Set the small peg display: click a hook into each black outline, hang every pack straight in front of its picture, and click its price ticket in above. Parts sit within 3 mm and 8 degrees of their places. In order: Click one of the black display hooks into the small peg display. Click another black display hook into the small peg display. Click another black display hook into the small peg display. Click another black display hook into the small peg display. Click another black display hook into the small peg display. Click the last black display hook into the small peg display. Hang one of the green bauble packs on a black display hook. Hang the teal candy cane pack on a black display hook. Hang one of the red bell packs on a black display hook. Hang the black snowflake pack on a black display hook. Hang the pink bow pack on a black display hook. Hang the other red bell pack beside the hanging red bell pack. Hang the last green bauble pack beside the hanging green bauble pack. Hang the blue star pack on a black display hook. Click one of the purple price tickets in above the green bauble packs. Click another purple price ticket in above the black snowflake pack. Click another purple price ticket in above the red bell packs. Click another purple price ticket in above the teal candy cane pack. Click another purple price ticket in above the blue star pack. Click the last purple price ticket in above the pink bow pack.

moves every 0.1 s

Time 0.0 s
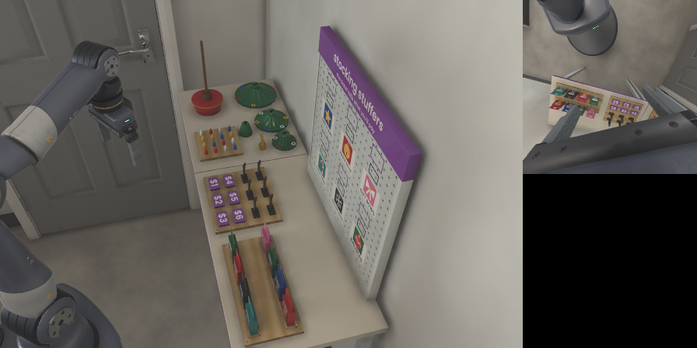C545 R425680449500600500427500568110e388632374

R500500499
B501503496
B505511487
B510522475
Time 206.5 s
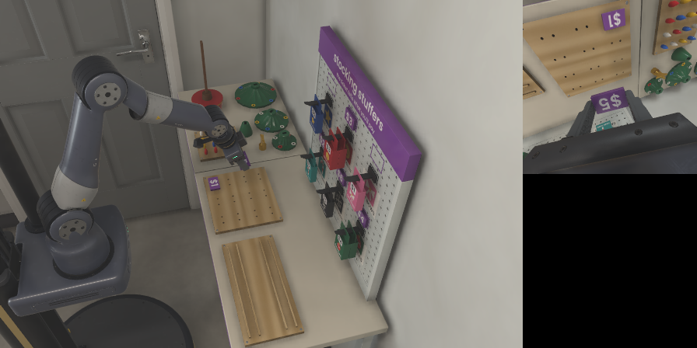C545 R489750515531590529467481593055e416642461

R521454502510500484500
R522453502509500483500
R523453502508500483500
R525454502507501483500
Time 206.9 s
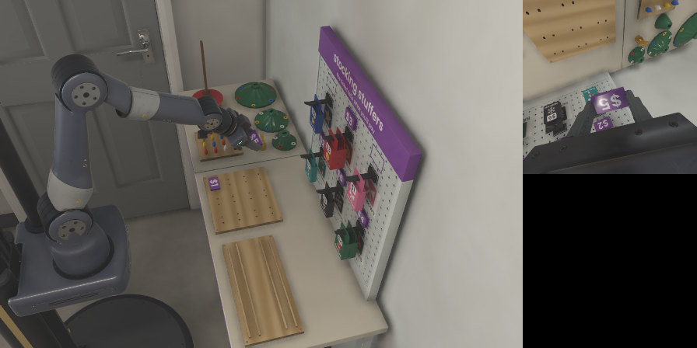C545 R500728516553573542461477589055e408637455

R526454502507502482500
R527455501507502482500
R528455501506502482500
R529456501505503482500
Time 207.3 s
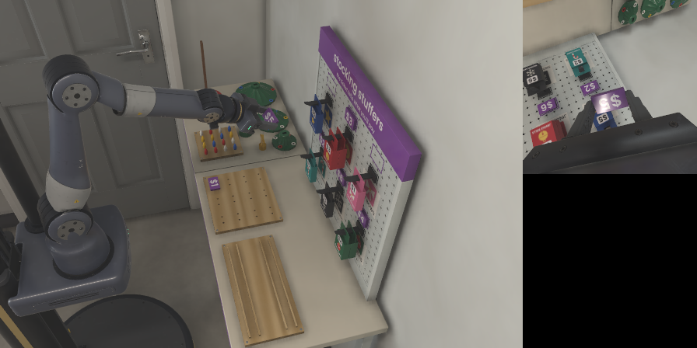C545 R510710517569555546458479588055e406636453

R530457501504504482500
R530460501504504482500
R530464501503505483500
R530468501502507483500
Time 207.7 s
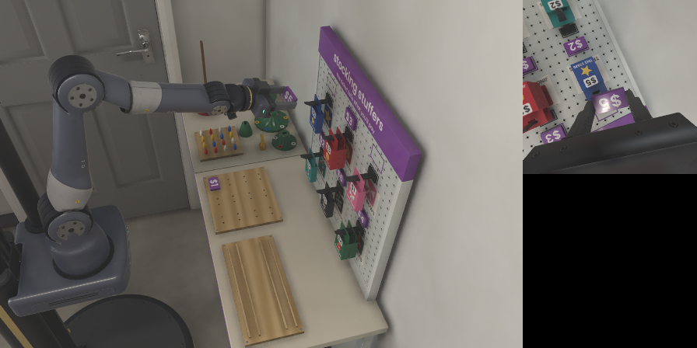C545 R525691518585529544458486590055e409637455

R531473501501508483500
R531480501500509484500
R530488500499510486500
R527497500498510488500
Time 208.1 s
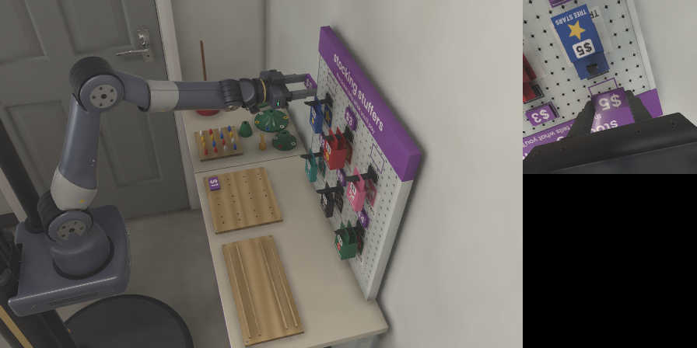C545 R539682518594508532468495595055e417642461

R522503500498508491500
R516504501498505495500
R510502501499503497500
R504500500
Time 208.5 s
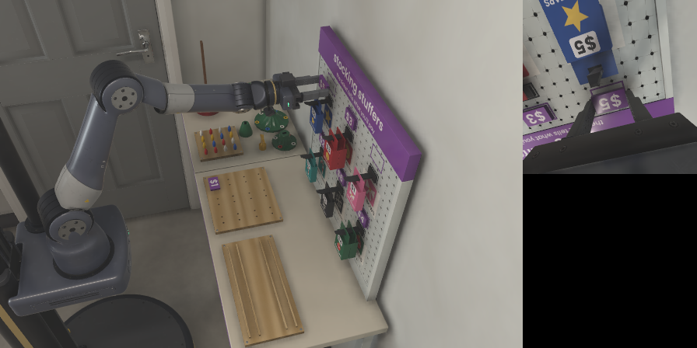C545 R547683519597500523477500597055e424647466

hold
hold
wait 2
R501499498500500501500
R502499498
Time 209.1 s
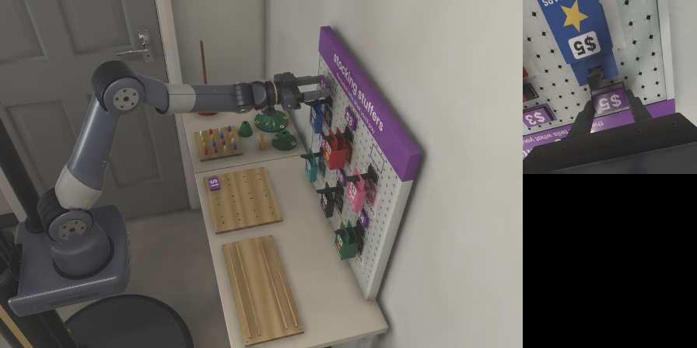C545 R548684519597500523477500597055e425648466

R503499499
R503500500
R504499500
R505499500
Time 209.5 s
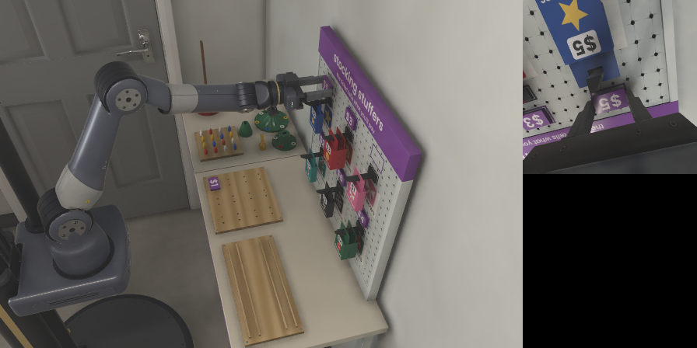C545 R550684519597501523477500597055e426648466

R503499500
R501499499
hold
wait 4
R498499498
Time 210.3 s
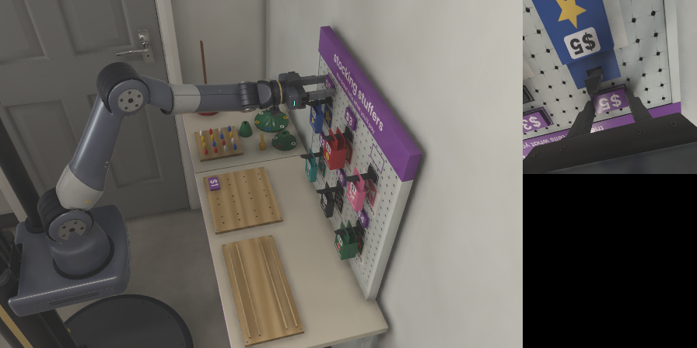C545 R551684519597501523477500597055e427649467

hold
hold
hold
R505499500
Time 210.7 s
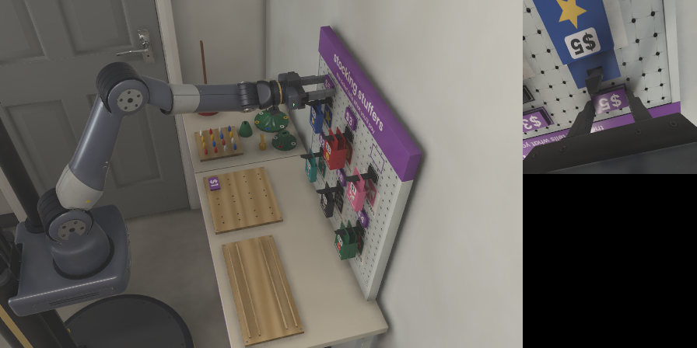C545 R550684519597501523477500597055e427649466

R509499501
R511499501
R512499501
R509499501
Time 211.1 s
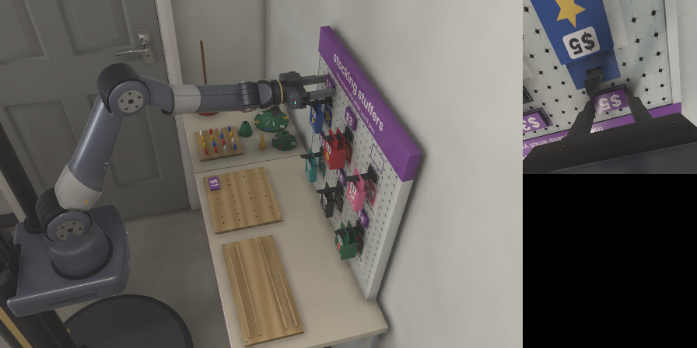C545 R551684520597501523477500597055e428650467

R504499499500500500500
R500499498
R497499497
R496499497
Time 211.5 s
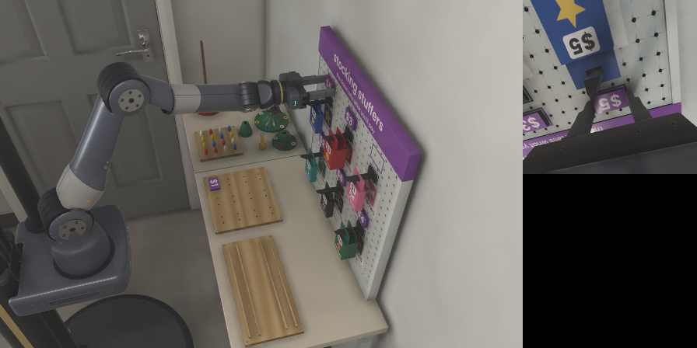C545 R551684520597501524476500597055e427649467

hold
hold
R497499497500500500514
hold
R497499498
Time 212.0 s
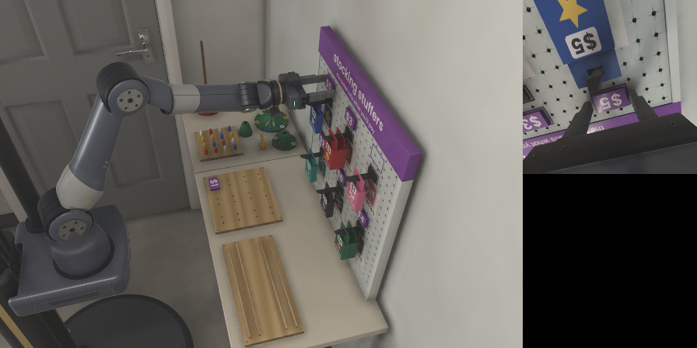C545 R550683519597501524476500597068e427649466

hold
R497500499
R492499497
R484499496501498502500
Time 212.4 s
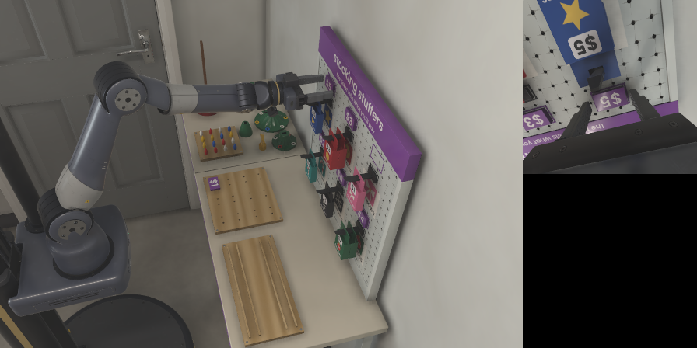C545 R548684519597501524476500597069e426648466

R474501495502496505500
R467506495502494508500
R464512497502492511500
R463519499502491514500
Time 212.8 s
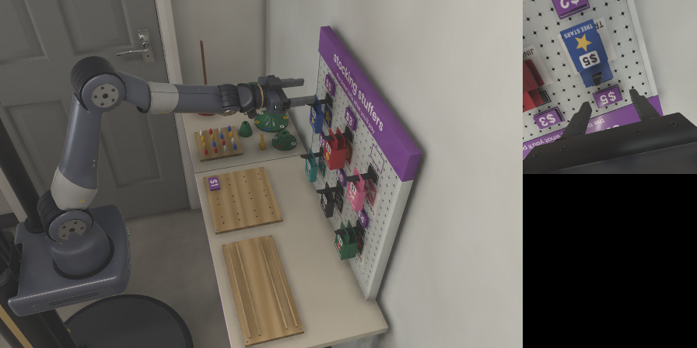C545 R536687518594511532468494595069e416642460

R462524501502491516500
R462529502501492517500
R463533503500493517500
R463535505499493517500
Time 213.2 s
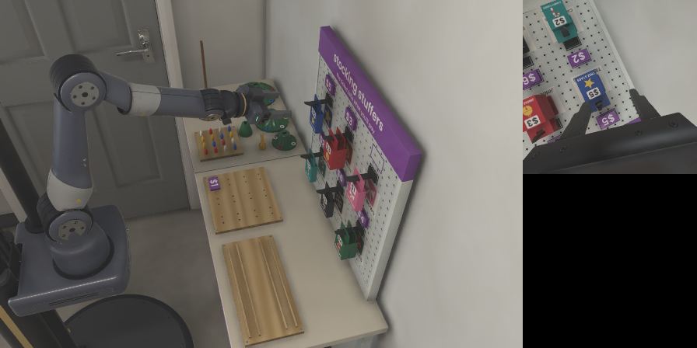C545 R518701519583535544459483590069e408637456

R463537506498493518500
R464539505498494518500
R464540505497495518500
R464541506496496518500
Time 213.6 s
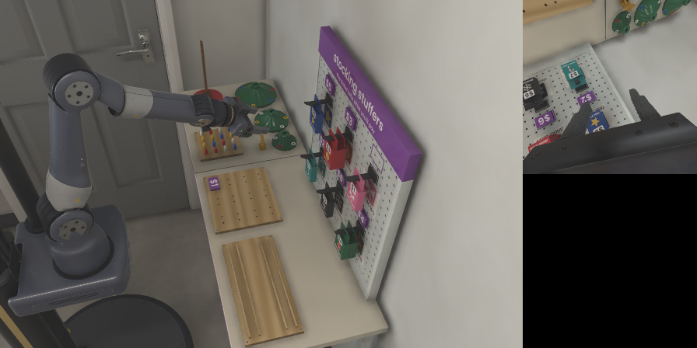C545 R502718522566557549458475587069e405637455

R466540506495497517500
R467541506494497517500
R467542506494497518500
R468542505493497518500
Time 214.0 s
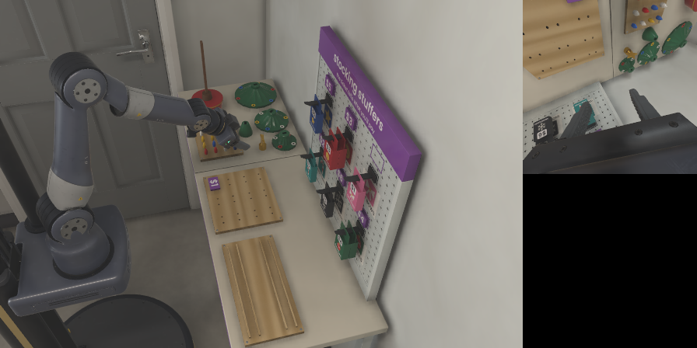C545 R488737525547576545461472588069e407638459

R470540505492497516500
R470541505491498516500
R472540505490499516500
R473540503489500515500
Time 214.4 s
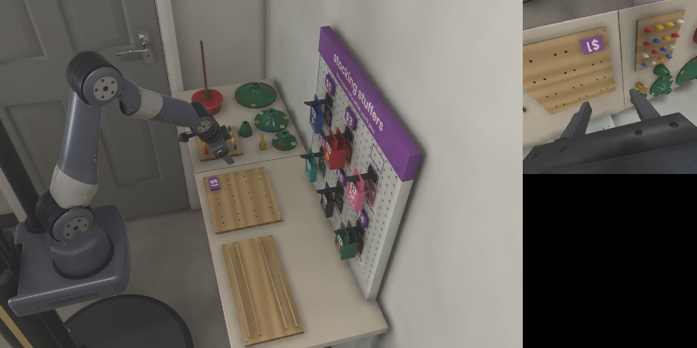C545 R475755527526590534465476591069e413642467

R475538503489500514500
R477537502488501514500
R481534501487502512500
R483532500486502511500
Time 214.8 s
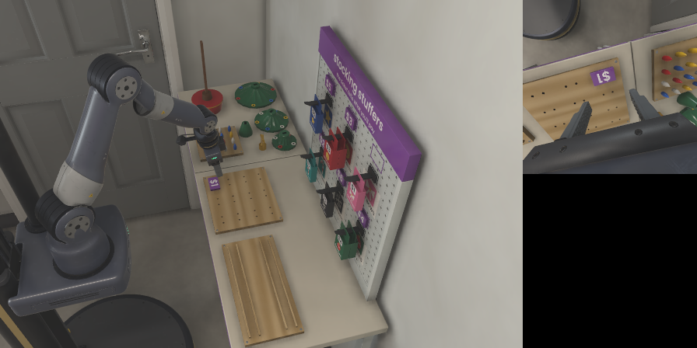C545 R466771528508599515471488595069e420650478

R487527498486503509500
R492520498489503506500
R496512498493502503500
R498506498496502501500
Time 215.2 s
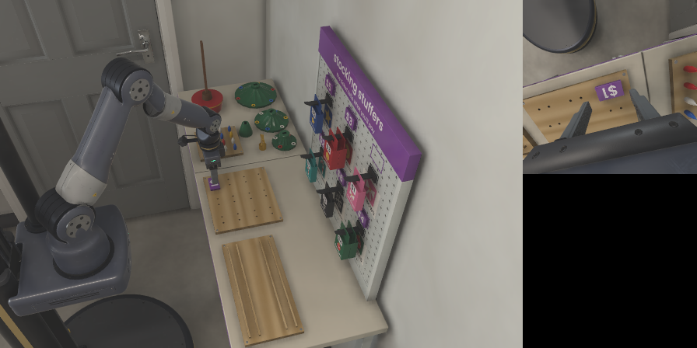C545 R463779528500600500475500597069e424657486

hold
R499499499500500500500
hold
hold
R500506499
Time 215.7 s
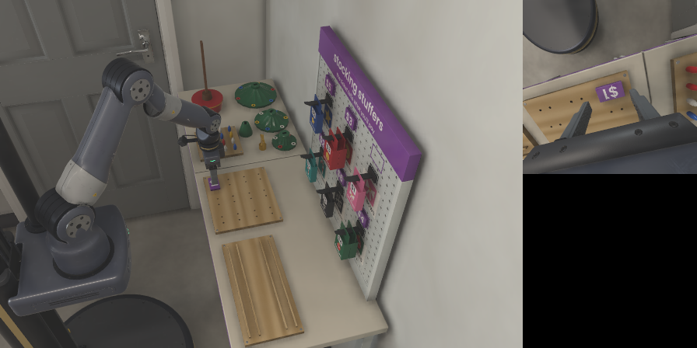C545 R462779528500600499476501597069e424658487

R500513500
R500519500
R500521499
R500517499501499501500
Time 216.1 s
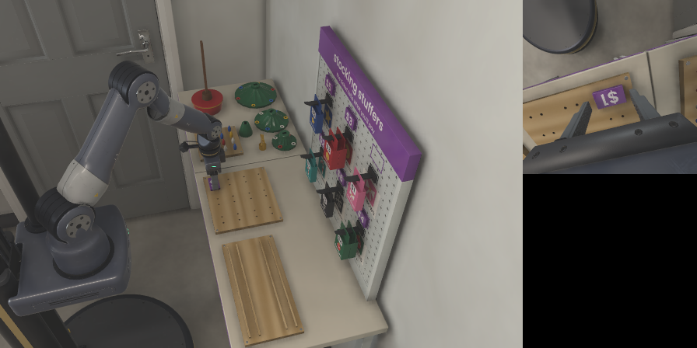C545 R463787528500600499476501597069e427662490

R500509499
R500503499
hold
hold
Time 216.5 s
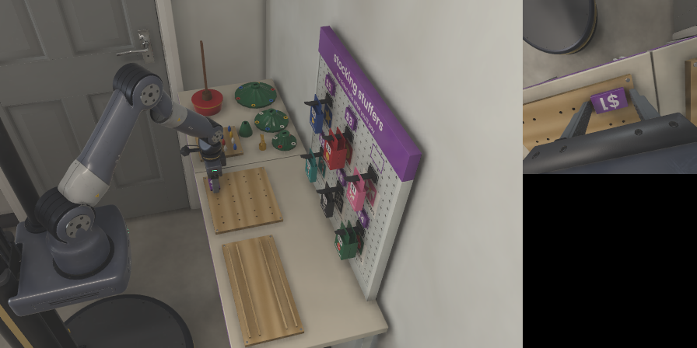C545 R463790528499600500475500597069e428664491

R499499499500500499460
R499499499500500499460
R499499499500500500460
R500499498500500500460
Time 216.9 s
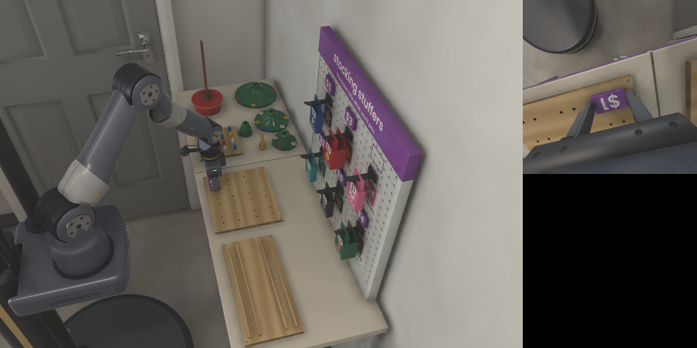C545 R463790528500600500475500597055e428664491

R500499499500500500490
R500499499500500500490
R500497499500500500490
R499493499
R500485499501500499500
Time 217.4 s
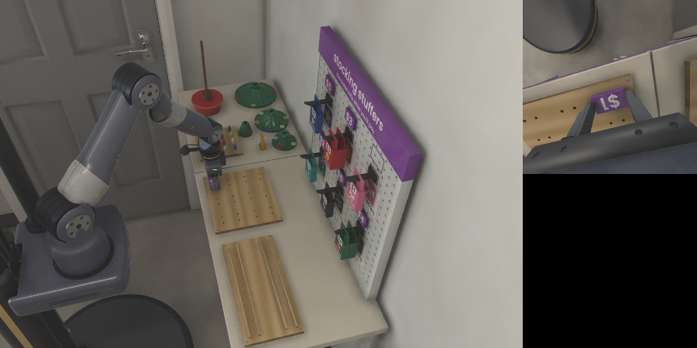C545 R463789528500600500475500597055e427663490

R501477498502500498500
R505470496503499495500
R510465494504498491500
R515462490506498488500
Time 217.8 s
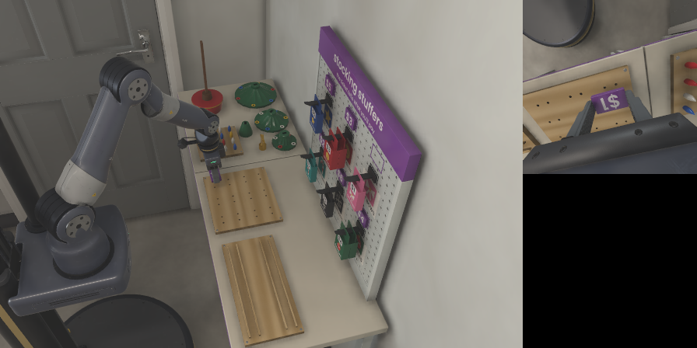C545 R465776527508600504473498596055e422655484

R520461485508499486500
R525460480509501485500
R528459477508502485500
R530460475507503486500
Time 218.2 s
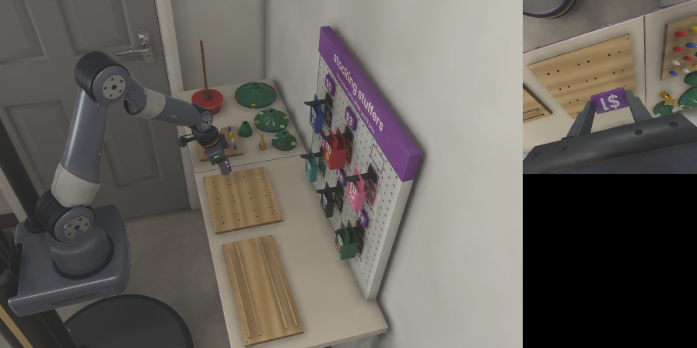C545 R476759519529594516473492596055e414644470

R531461474507504486500
R532462474507505486500
R532463473507505486500
R533463472506505486500
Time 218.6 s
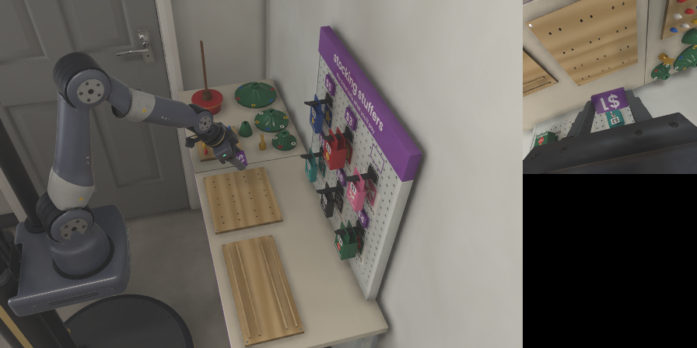C545 R489743508549584523477487596055e408638458

R532464471505505487500
R533464470505505487500
R534464470504506487500
R533465470503506487500
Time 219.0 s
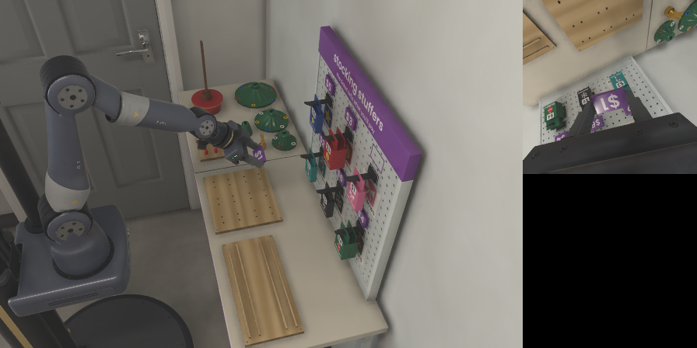C545 R504727496566571524481484597055e404636451

R533465469503505486500
R534465468503504486500
R535465468503505487500
R534466468502505487500
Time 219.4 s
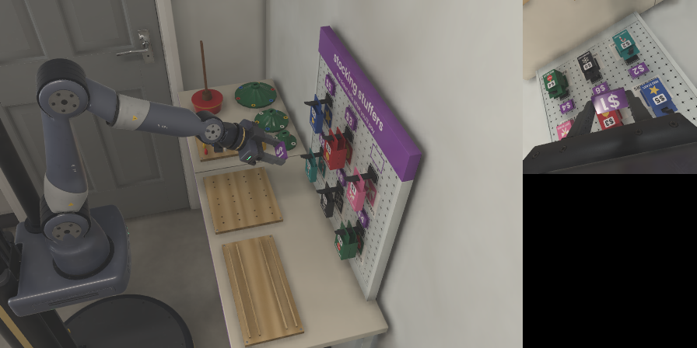C545 R519712483580556522485483597055e404635447

R534467468501504487500
R535467466501503486500
R535468467500503487500
R535468466499503487500
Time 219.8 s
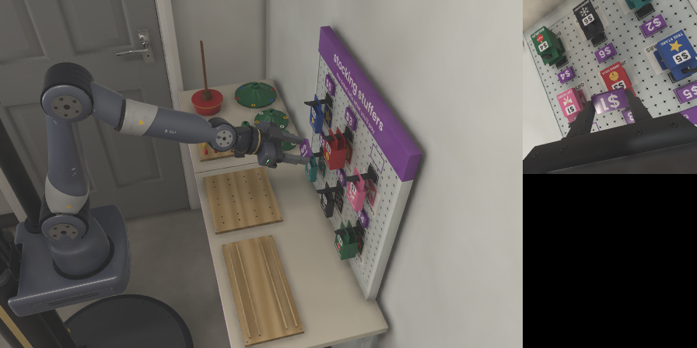C545 R534699469590539518487485598055e408636444

R535469465499502486500
R535471465499501486500
R537471465498500485500
R536476468497499485500
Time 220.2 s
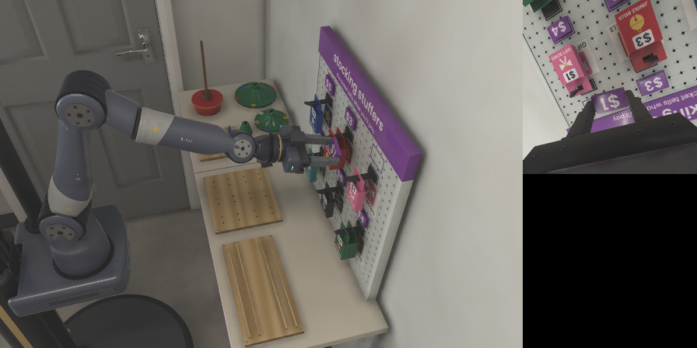C545 R550686455597519516485490598055e417639441

R533484471496497485500
R529492476496495487500
R522500485497495490500
R515503494498496494500
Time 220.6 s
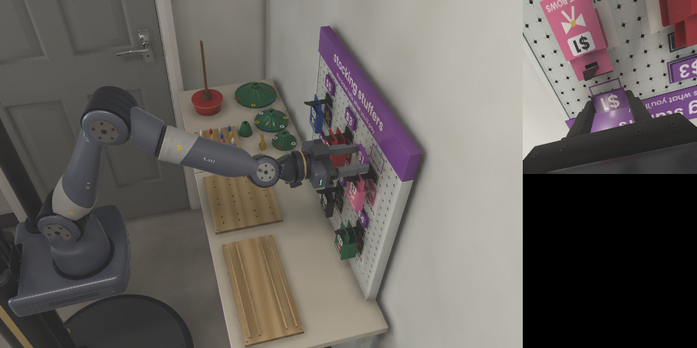C545 R563683445598502522478499598055e429645437

R509502499499498497500
R504500500499499499500
hold
hold
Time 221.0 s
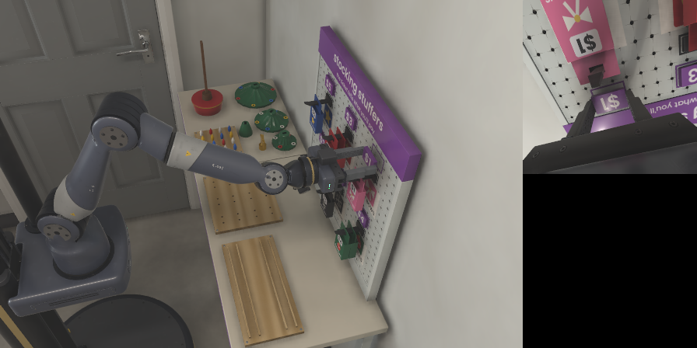C545 R566683445597500524476501597055e432647436

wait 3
R499499501
hold
hold
R498500500
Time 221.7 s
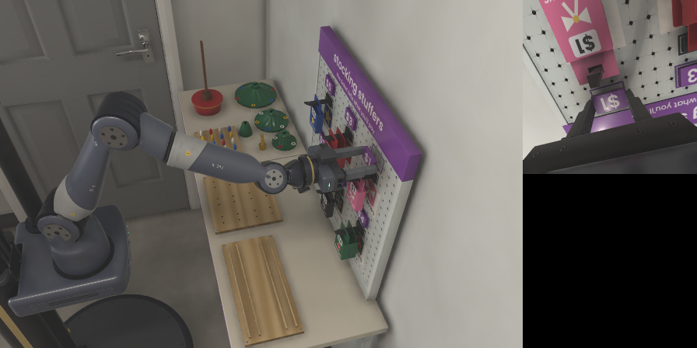C545 R566683445597500524476501597055e432647436

hold
R499499500
R501499499
R502500499
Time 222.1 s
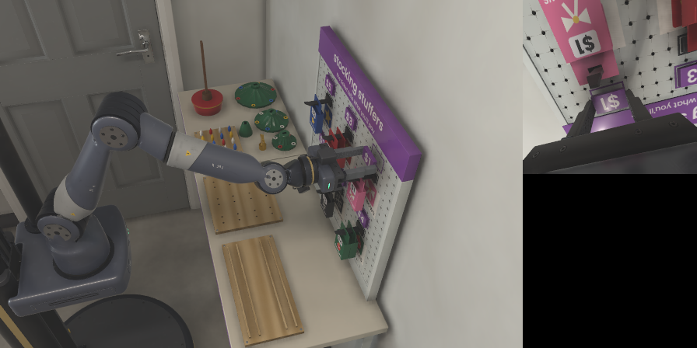C545 R565683445597500524476501597055e432647436

R502500499500501500500
R502500500
R504499501
R505499501
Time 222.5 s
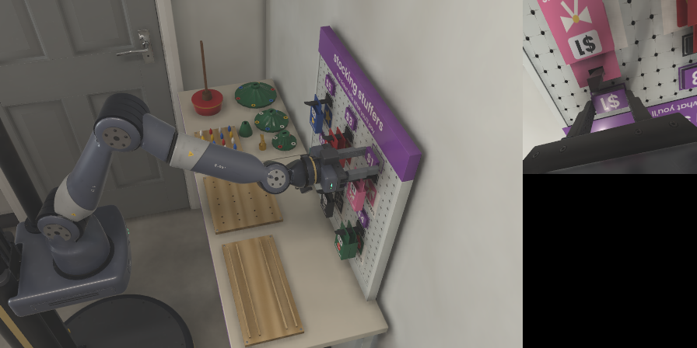C545 R567684445597500523477501597055e434648436

R503499501
hold
hold
R504500501
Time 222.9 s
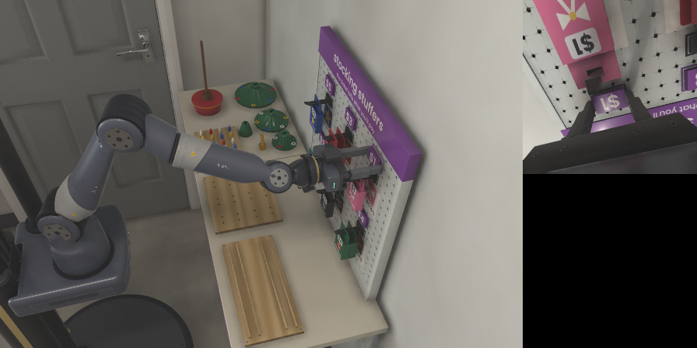C545 R568684446597500523477501597055e434649437

R509499502
R511500503
R512499503
R509499502
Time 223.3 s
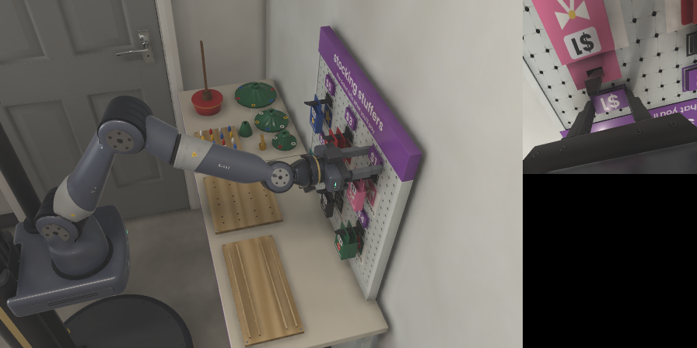C545 R569684446597500524476501597055e436650437

R504500501
R499499500
R496499499
R496499499500500500500
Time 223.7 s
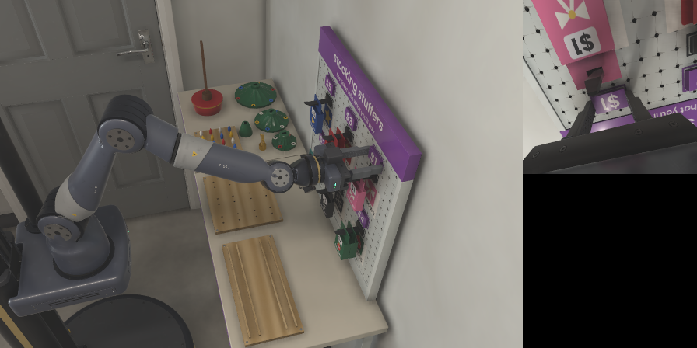C545 R569684446597500524476501597055e435649437

hold
hold
R496499499500500500514
R497499499
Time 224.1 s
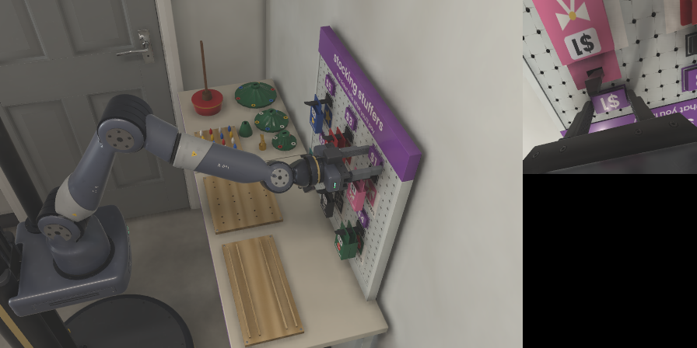C545 R568684446597500524476501597064e435649437

hold
R500500500
R499500500
R494499499
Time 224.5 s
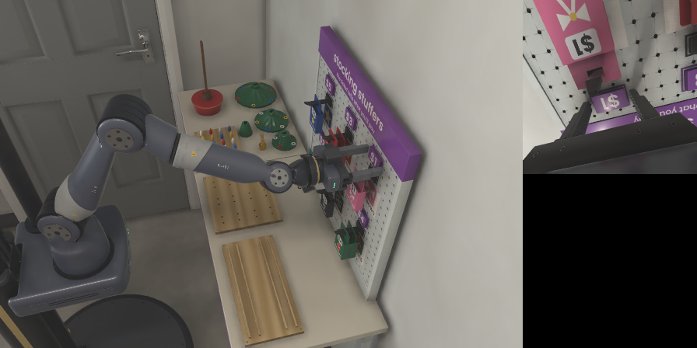C545 R569684446597501524476501597069e434649436

R487498497
R477495494
R468491491
R461486490
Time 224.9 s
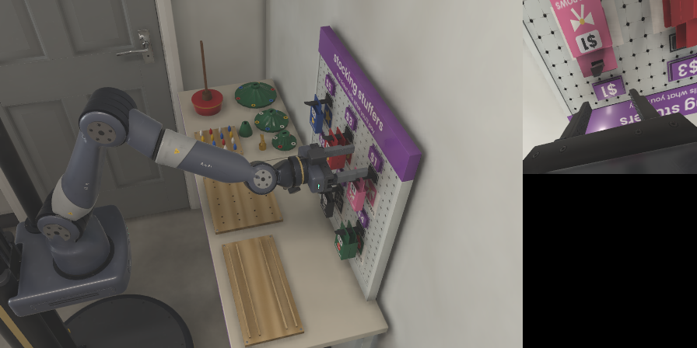C545 R558682443597500523477501597069e427644436

R457483489
R458483490
R463485491
R473489494
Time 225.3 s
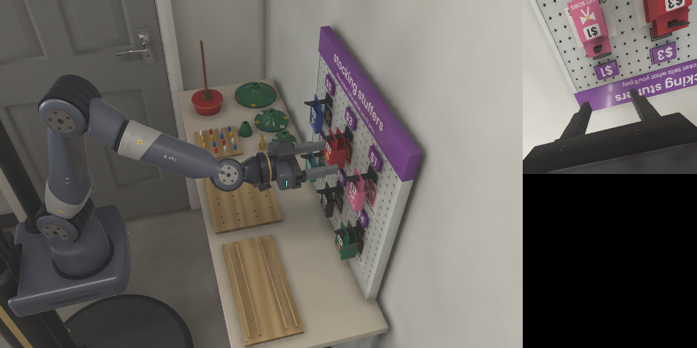C545 R542675439597500523477501597069e411637435

R483493496
R492496497
hold
hold
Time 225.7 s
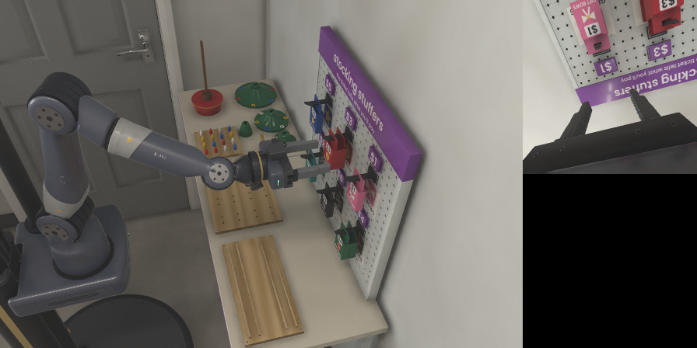C545 R538674438597500524476501597069e406635436

hold
hold
R500500500
hold
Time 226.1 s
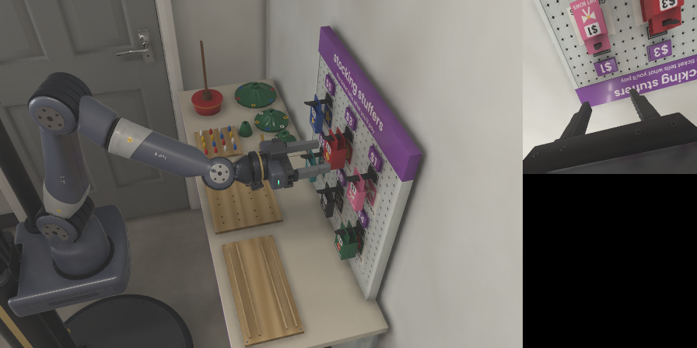C545 R538674438597500524476501597069e406635436

hold
